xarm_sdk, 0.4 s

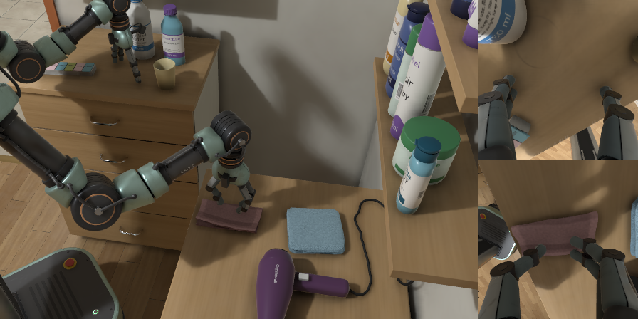R 511 -402 61, 0 0 -100, 59 -81 0, 37, tips 0 -27 145, 12 26 146, -12 26 146. L 545 237 108, 0 0 -100, 0 -100 0, 126, tips 0 75 145, 12 -74 147, -12 -74 147. Camera 71 -1040 949, 43 59 -69, 81 -58 1
right.set_servo_cartesian([511.3, -402.3, 60.9, -179.8, 0.2, 36.3])
right.set_gripper_position(246)
right.move_thumb(0.0, -27.5, 145.2)
right.move_index(11.5, 26.1, 146.5)
right.move_middle(-11.5, 26.2, 146.4)
left.set_servo_cartesian([544.6, 236.7, 108.5, -179.9, 0.1, 0.0])
left.set_gripper_position(850)
left.move_thumb(0.0, 75.2, 145.4)
left.move_index(11.5, -74.1, 146.5)
left.move_middle(-11.5, -74.1, 146.5)

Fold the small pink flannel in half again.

right.set_servo_cartesian([512.8, -400.2, 55.1, -179.7, 0.2, 43.8])
right.set_gripper_position(248)
right.move_thumb(0.0, -27.6, 145.2)
right.move_index(11.5, 26.5, 146.1)
right.move_middle(-11.5, 26.4, 146.5)
left.set_servo_cartesian([544.6, 236.7, 108.3, -179.9, 0.1, 0.0])
